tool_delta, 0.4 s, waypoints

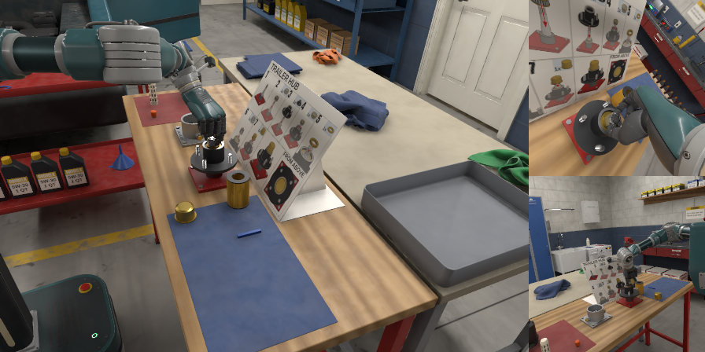R -121 506 902, 0 100 1, 78 0 -63, 12, tips 15 26 124, 15 63 125, 6 44 67, -10 40 59, -21 40 53. Base. Camera 633, 2 57 82, 100 -4 0

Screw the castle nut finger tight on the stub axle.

R499500500499499603488t501517495i502485495m500500497r500501498l500501498 B500500500
